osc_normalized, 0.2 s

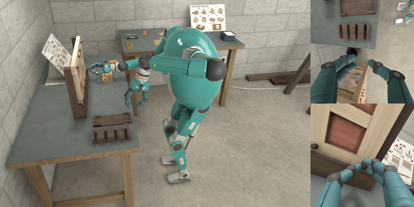R 628 -348 867, 100 -3 -3, -1 -90 44, 4, tips 0 -10 145, 12 10 145, -12 12 146. L 389 393 1021, 28 0 -96, -96 3 -28, 27, tips 0 23 146, 12 -22 147, -12 -22 147. Base. Camera 481 1363 1703, -16 -80 -57, -98 19 1

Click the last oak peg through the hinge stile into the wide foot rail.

[0.025, -0.008, -0.032, 0.009, -0.029, 0.034, 1.00, 0.000, 0.000, 0.000, 0.000, 0.000, 0.000, 0.000, 0.000, 0.000, 0.000, 0.000, 0.000, 0.000, 0.000, 0.000, 0.56, 0.000, 0.000, 0.000, 0.000, 0.000, 0.000, 0.000, 0.000, 0.000, 0.000, 0.000, 0.000]
